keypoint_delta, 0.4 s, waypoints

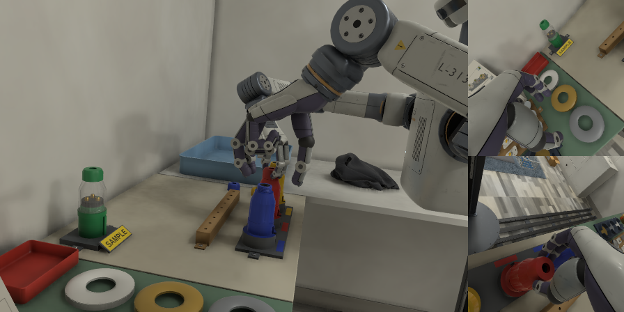R 117 239 959, 0 100 1, 44 1 -90, 34, tips 14 22 124, 24 71 125, 6 71 125, -10 41 59, -21 40 53. L 69 138 550, 0 100 0, 89 0 -45, 59, tips 15 -10 124, 24 -84 126, 6 -84 126, -10 -40 66, -21 -39 60. Camera 1171, 2 21 98, 100 -9 0

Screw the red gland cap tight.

R500499501538501487462500508t502518496i498492498m500490497r499503497l500501498 L500500500504500498496500502t500500500i500500500m500500500l500500500
